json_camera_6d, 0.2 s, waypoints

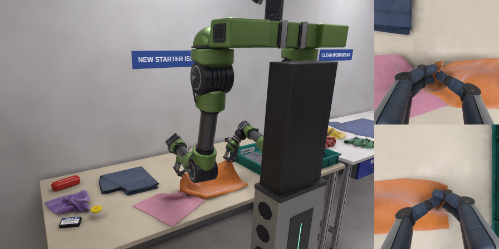R 263 229 1711, -13 87 48, 86 -14 49, 0, tips 0 0 139, 12 1 143, -12 8 146. L -31 275 1545, -13 87 48, 86 -14 48, 0, tips 0 6 141, 12 -7 144, -12 -9 145. Base. Camera 815, 0 -96 -28
{"right": {"position": [0.263, 0.229, 1.711], "rotation": [-0.491, -0.476, 0.730, 0.861, -0.139, 0.489], "gripper": 0.000, "thumb": [0.000, 0.000, 0.139], "index": [0.012, 0.001, 0.143], "middle": [-0.012, 0.008, 0.146]}, "left": {"position": [-0.031, 0.275, 1.545], "rotation": [-0.485, -0.480, 0.731, 0.865, -0.139, 0.483], "gripper": 0.000, "thumb": [0.000, 0.006, 0.141], "index": [0.012, -0.007, 0.144], "middle": [-0.012, -0.009, 0.145]}, "base": [0.000, 0.000, 0.000]}

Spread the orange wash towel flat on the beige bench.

{"right": {"position": [0.258, 0.238, 1.722], "rotation": [-0.493, -0.467, 0.734, 0.861, -0.141, 0.489], "gripper": 0.000, "thumb": [0.000, 0.018, 0.127], "index": [0.012, -0.015, 0.134], "middle": [-0.012, -0.015, 0.133]}, "left": {"position": [-0.036, 0.285, 1.556], "rotation": [-0.487, -0.472, 0.735, 0.864, -0.141, 0.483], "gripper": 0.000, "thumb": [0.000, -0.016, 0.127], "index": [0.012, 0.012, 0.134], "middle": [-0.012, 0.012, 0.134]}, "base": [0.000, 0.000, 0.000]}
